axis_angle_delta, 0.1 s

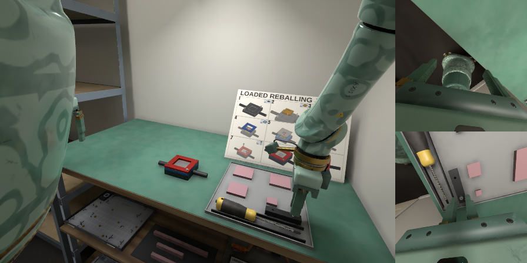R 172 -600 866, 0 1 -100, 84 -54 -1, 20. L 408 45 952, 0 0 -100, 0 -100 0, 110. Base. Camera -174 -303 1190, 93 -12 -35, -11 -99 5

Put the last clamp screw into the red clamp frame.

right position: 0.0 -0.1 -0.9; rotation: -0.96 0.11 -0.24 0.1
left position: 0.0 0.0 0.0
base: 0.0 0.0 0.0
